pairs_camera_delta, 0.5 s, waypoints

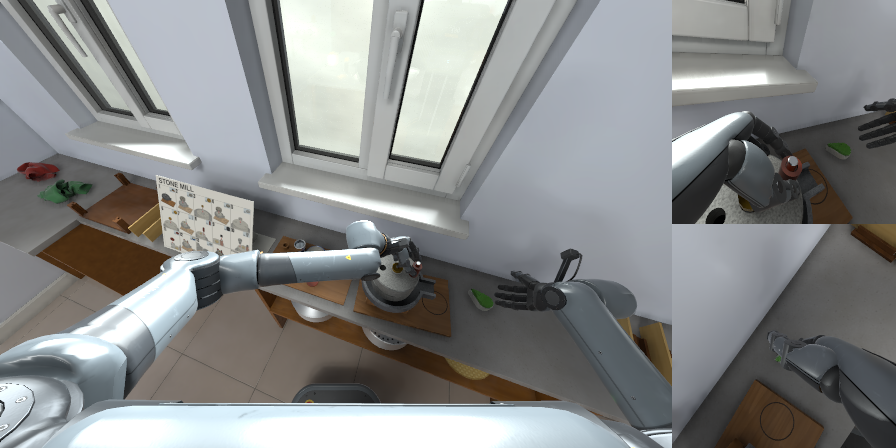R 456 175 642, -64 -1 77, 68 46 57, 9, tips 71 87 86, 30 109 119, 6 116 126, -18 110 120. L 227 124 652, 55 79 28, -44 56 -70, 12, tips 17 -27 124, 25 -66 125, 6 -45 63, -14 -43 56. Base. Head 0 50. Camera 784, 0 -64 -77

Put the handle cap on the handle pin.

R: position x=+0 y=+0 z=+0 grip=+1 thumb thumb_x=+0 thumb_y=+0 thumb_z=+0 index index_x=+0 index_y=-1 index_z=+0 middle middle_x=+0 middle_y=+0 middle_z=+0 ring ring_x=+0 ring_y=+0 ring_z=+0 | L: position x=-10 y=-11 z=-4 grip=+11 thumb thumb_x=+0 thumb_y=+8 thumb_z=+0 index index_x=+1 index_y=-7 index_z=+0 middle middle_x=+0 middle_y=+0 middle_z=+7 ring ring_x=+0 ring_y=+1 ring_z=+5 | head pan=+0.1 tilt=+0.0
